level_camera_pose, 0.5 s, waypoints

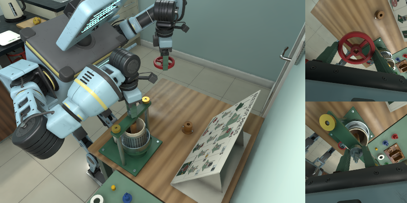R -90 553 527, 0 100 0, 45 0 -89, 31. L 36 496 762, 0 100 0, 6 0 -100, 88. Base. Camera 1578, -2 69 72, 100 3 0
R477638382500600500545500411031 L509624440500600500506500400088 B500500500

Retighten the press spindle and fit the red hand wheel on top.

R478638382500600500545499411043 L509624440500600500506500400079 B499500500
